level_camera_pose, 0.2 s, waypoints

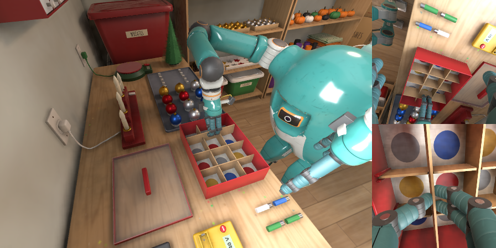R 78 467 449, 5 99 -11, 30 -12 -95, 0, tips 0 -9 145, 12 6 146, -12 7 146. L 237 313 194, -16 97 21, -80 -1 -60, 126, tips 0 75 145, 12 -74 147, -12 -74 147. Base. Camera 534, -2 69 72, 100 4 0
R520617362505599489530488405000t500500500i500500500m500500500 L559578298484597521420499440126t500500500i500500500m500500500 B500500500

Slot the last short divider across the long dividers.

R520620362505599489530488405000t500512495i500490495m500491496 L559578299
